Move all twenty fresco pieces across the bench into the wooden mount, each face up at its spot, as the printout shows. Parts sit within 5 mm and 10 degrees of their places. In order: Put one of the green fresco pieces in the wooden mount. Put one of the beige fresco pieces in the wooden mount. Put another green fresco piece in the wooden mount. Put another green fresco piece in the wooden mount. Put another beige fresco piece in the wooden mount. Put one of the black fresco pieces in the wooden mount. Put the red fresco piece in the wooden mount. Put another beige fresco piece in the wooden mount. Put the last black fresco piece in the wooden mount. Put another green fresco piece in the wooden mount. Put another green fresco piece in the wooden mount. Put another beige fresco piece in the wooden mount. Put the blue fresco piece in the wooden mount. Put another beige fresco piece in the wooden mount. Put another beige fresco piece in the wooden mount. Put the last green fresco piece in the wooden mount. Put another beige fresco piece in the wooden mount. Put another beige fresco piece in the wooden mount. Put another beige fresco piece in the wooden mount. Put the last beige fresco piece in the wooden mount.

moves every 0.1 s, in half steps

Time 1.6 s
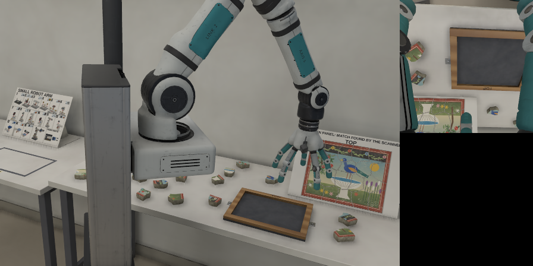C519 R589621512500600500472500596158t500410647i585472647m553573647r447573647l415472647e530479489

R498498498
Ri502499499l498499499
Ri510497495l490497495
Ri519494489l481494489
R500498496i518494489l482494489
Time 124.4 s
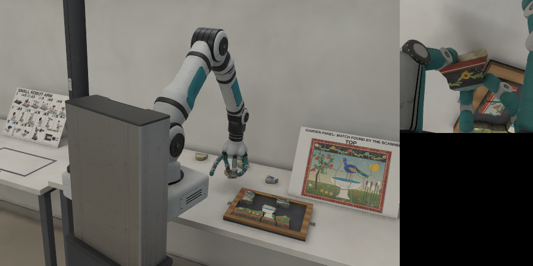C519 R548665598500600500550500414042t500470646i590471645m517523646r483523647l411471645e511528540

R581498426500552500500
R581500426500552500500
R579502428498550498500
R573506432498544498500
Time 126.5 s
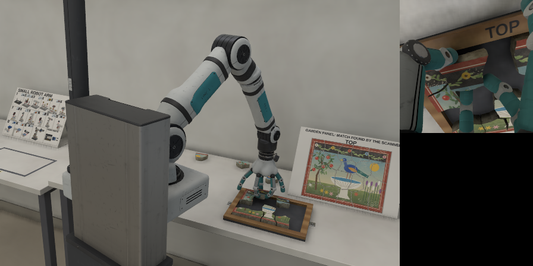C519 R574674574501600499497499400042t500470646i589471645m517524647r483523647l411471645e527532531

R500508498
R500508498
R500506498
R500504498
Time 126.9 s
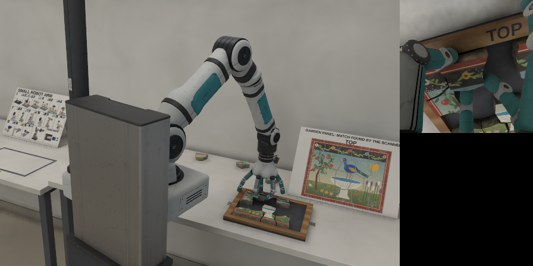C519 R574676575501600499497499400042t500470646i589471645m517524647r483523647l411471645e528533532

hold
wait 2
Rt500504498m497497498r504496498
Rt500501500m499500500r500499500
Rt500499500m500501500r500501500
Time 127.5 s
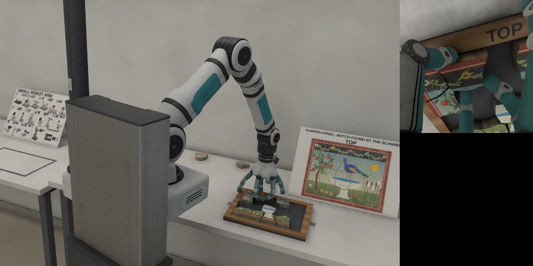C519 R574676574501600499497499400044t500469647i589471645m517524647r482524647l411471645e528533532

Rm500501500r500501500
Rt500499500m501501500r500501500
Rm501501500
Rt500497500i503499499m502503500r498503500l497499499
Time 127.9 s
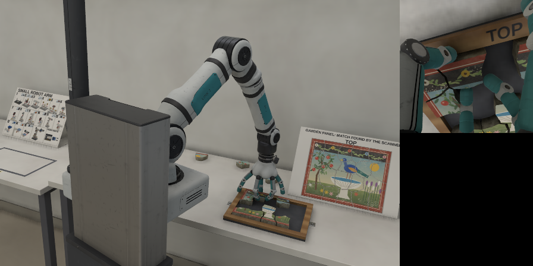C519 R574676574501600499497499400047t500468647i589471645m518526647r482525647l411471645e528533532

hold
Ri506498497l494498497
Ri512496493m501501500l488496493
Ri515495490r499500499l487496492
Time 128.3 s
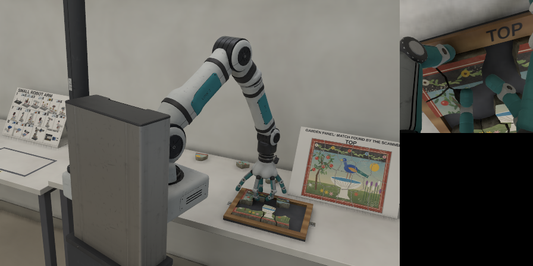C519 R574676574501600499497499400052t500465647i598468640m520528647r480528647l402468640e528533532

Ri515495490l487496491
Rl490497492
Ri507498495l492497494
Rl494498496
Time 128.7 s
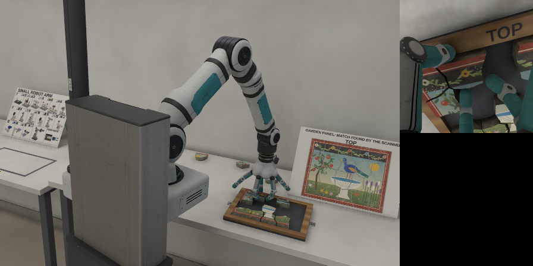C519 R574676574501600499497499400053t500465647i611463630m520528647r480527646l389464631e528533532

R498488498t500497500i502500498m502502500r498503500
R498468498t500494500m504505500r496506500l499500499
R484452501500496500500t500493500i503499497m505506500r496506500
R454450507500490500500
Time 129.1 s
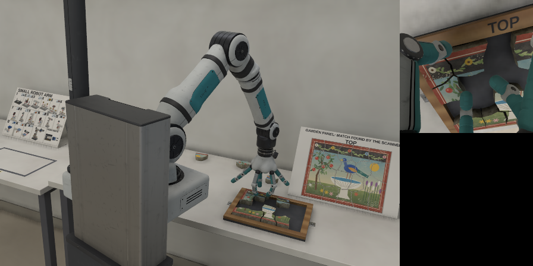C519 R572669575501600499499499400065t500459647i611464631m524533647r476533646l389464631e526529530

R427460514500480502500l497499497
R407474519500468502500i502499498l497499497
R395486522500456502500
R391494522500450500500
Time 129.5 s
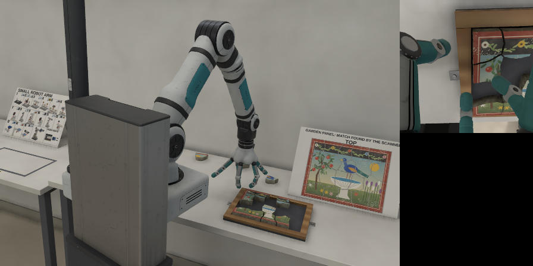C519 R551665579501600499526499403068t500458647i613463629m525534647r475534646l388464630e514522530

R391498520500448500500
R391502520500446502500
R393502520500446504500
R393502520500446502500
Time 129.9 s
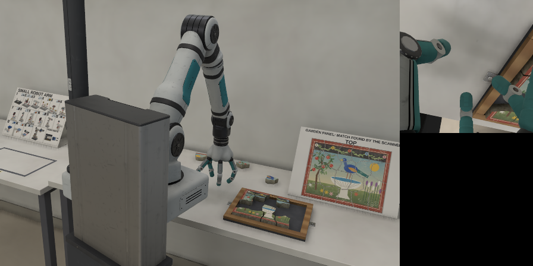C519 R527665584501600499562498422068t500458647i613463629m525534647r475534646l388464630e503519532

R393502520500446502500
R393502520500446502500
R393504522500446502500
R393504522500448504500
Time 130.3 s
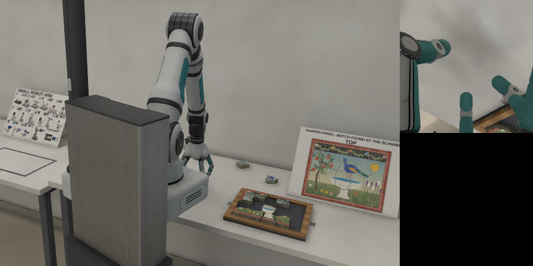C519 R503666589501600499588498453068t500458647i613463629m525534647r475534646l388464630e492518535

R393502520500448504500
R393502520502446502500
R397502520502448502500
R405502519500452502500
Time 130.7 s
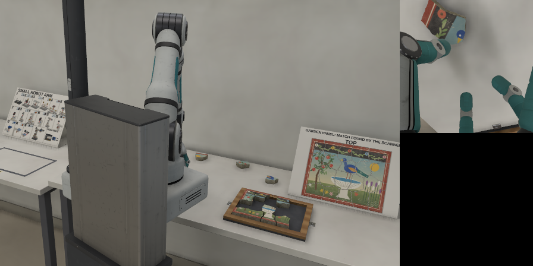C519 R481667594501600500600499491068t500458647i613463629m525534647r475534646l388464630e481519538

R421500516500462502500
R443500510500474502500
R466500505500486502500
R486500501500494502500
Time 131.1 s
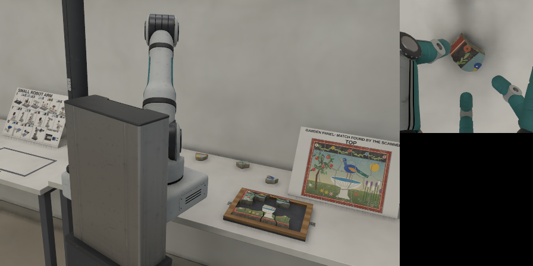C519 R469667596501600499600499509068t500458647i613463629m525534647r475534646l388464630e474520539

hold
hold
R500510498
R500526498
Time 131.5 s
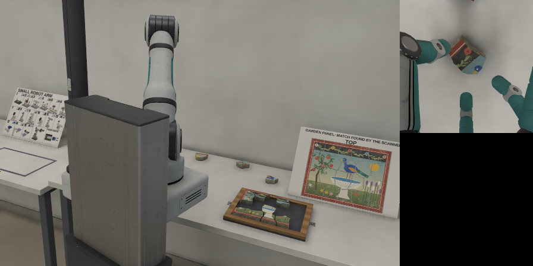C519 R469669596500600499600500509068t500458647i613463629m525534647r475534646l388464630e474521540

R502540498502500500500
R502546498
R500538496
R500524496
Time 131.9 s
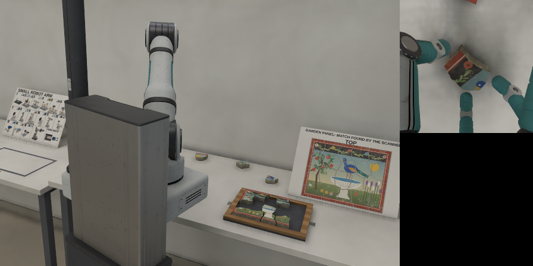C519 R469678596500600500600500509068t500458647i613463629m525534647r475534646l388464630e474526546

R500510498
hold
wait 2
Rt500504500m497497500r502498500l499500499
Rt500505500m497495500r503496500
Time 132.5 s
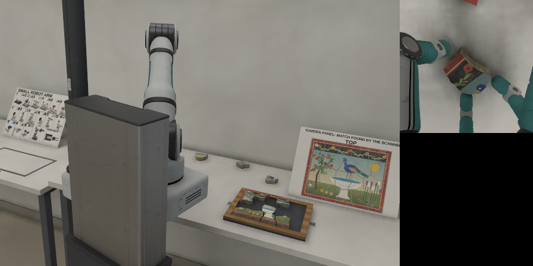C519 R469679596500600500600500509065t500460647i613463629m524533647r476533646l389464631e473527547

Rt500505500m497495500
Rt500505500m497495500r503496500l498499498
Rt500505500m496495500r503496500
Rt500505500m496495500r503496500
Rt500502499m498498499r501499500
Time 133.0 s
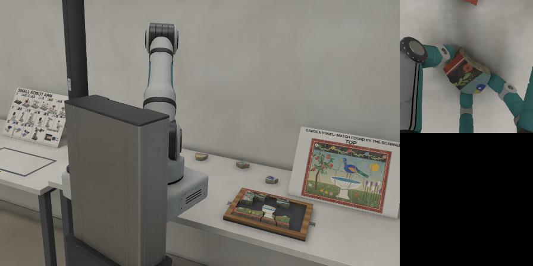C519 R469679596500600500600500509054t500465647i613463629m521528648r479529647l388464630e473527547

Rt500505498i498501502m497496498r503497499l501500500
Rt500508496i495502505m495494496r504494497l504501503
Rt500509497i493503506m494493497r505494497l507502506
R502486498i493502506l506502505
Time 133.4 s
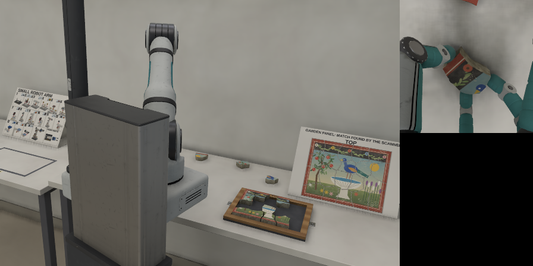C519 R469679596500600500600500509053t500466646i607465634m521528647r479528646l396466637e473527547

R502464498i494502505l504501503
R510450495500502500500t500508497i494502505l503501502
R527446490500506500500m495493497
R557454484500516500500
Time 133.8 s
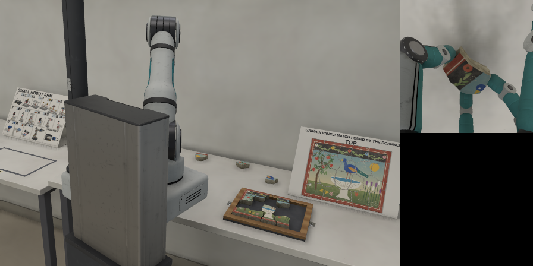C519 R474669595500600500600500506053t500466646i601467639m521528647r479528646l402468641e475521541

R587466477500528500500
R604478472500542500500
R610488472500556500500
R610494472500564500500
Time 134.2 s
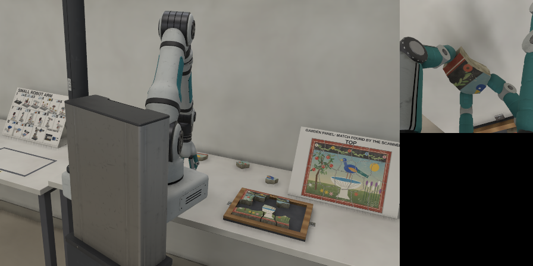C519 R496665590499600500596501471053t500466646i601467640m521528647r479528646l403468642e486517535

R610496472500566498500
R612498471500568498500
R612498471500568498500
R610498472500566498500
